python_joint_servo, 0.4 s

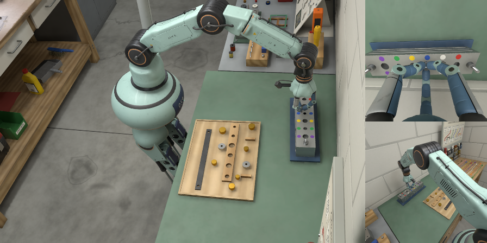R joints 8 51 64 0 61 -70, 632 -95 110, -1 -1 -100, 48 88 -1, 5, tips 0 -10 146, 9 5 146, -10 6 145. Torso joints 318. Base. Camera 614 -1221 1270, -27 63 -72, 96 23 -16
arm.servo_j([0.146, 0.894, 1.116, 0.004, 1.071, -1.217])
arm.gripper.move(0.005)
arm.move_thumb(0.000, -0.010, 0.146)
arm.move_index(0.009, 0.005, 0.146)
arm.move_middle(-0.010, 0.006, 0.145)
torso.move(0.318)
base.move(0.000, 0.000, 0.000)

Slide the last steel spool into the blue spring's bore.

arm.servo_j([0.138, 0.947, 1.020, 0.007, 1.109, -1.252])
arm.gripper.move(0.000)
arm.move_thumb(0.000, 0.001, 0.140)
arm.move_index(-0.005, -0.003, 0.137)
arm.move_middle(0.003, -0.002, 0.136)
